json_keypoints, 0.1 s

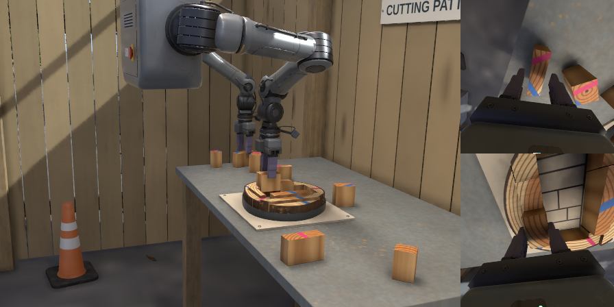R 374 36 103, 0 -1 -100, -4 -100 1, 43. L 496 534 77, 0 0 -100, 24 -97 0, 51. Base. Camera -337 -1415 520, 36 91 -21, 93 -36 1
{"right": {"points": [373.7, 36.3, 222.8, 374.8, 66.9, 102.7, 372.6, 4.3, 103.0]}, "left": {"points": [496.2, 533.3, 197.2, 504.4, 499.4, 77.0, 487.5, 568.0, 77.3]}, "base": [0.0, 0.0, 0.000]}

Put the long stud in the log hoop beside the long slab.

{"right": {"points": [373.0, 38.0, 199.8, 374.2, 64.9, 79.7, 372.2, 10.2, 80.0]}, "left": {"points": [496.1, 533.4, 191.2, 504.7, 499.5, 71.1, 487.2, 567.9, 71.3]}}
